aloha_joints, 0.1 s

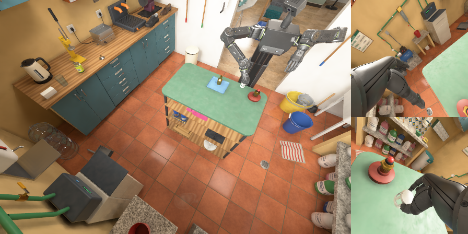R joints 102 55 -122 115 73 -32 20, 486 -154 1012, 0 -1 -100, 67 75 -1, 21, tips 12 17 104, 13 64 105, 6 38 53, -9 35 47, -18 35 43. L joints 131 18 -107 75 -78 71 -134, 590 32 1349, 0 0 -100, -99 17 0, 81, tips 13 10 103, 18 -89 104, 3 -90 105, -11 -90 102, -24 -88 86. Torso joints 822. Base. Camera 1669 -403 2045, -49 -19 -85, -36 93 0
[2.283, 0.311, -1.876, 1.303, -1.363, 1.236, -2.335, 1.00, 0.013, 0.010, 0.103, 0.018, -0.089, 0.104, 0.003, -0.090, 0.105, -0.011, -0.090, 0.102, -0.024, -0.088, 0.086, 1.773, 0.957, -2.128, 2.012, 1.277, -0.552, 0.351, 0.27, 0.012, 0.017, 0.104, 0.013, 0.064, 0.105, 0.006, 0.038, 0.053, -0.009, 0.035, 0.047, -0.018, 0.035, 0.043, 0.822, 0.000, 0.000, 0.000]

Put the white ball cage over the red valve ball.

[2.288, 0.306, -1.871, 1.289, -1.356, 1.245, -2.345, 1.00, 0.013, 0.010, 0.103, 0.018, -0.089, 0.104, 0.003, -0.090, 0.105, -0.011, -0.090, 0.102, -0.024, -0.088, 0.086, 1.780, 0.780, -2.055, 2.037, 1.162, -0.635, 0.634, 0.08, 0.014, 0.028, 0.102, 0.014, 0.054, 0.104, 0.006, 0.037, 0.053, -0.009, 0.035, 0.047, -0.018, 0.034, 0.044, 0.817, 0.000, 0.000, 0.000]
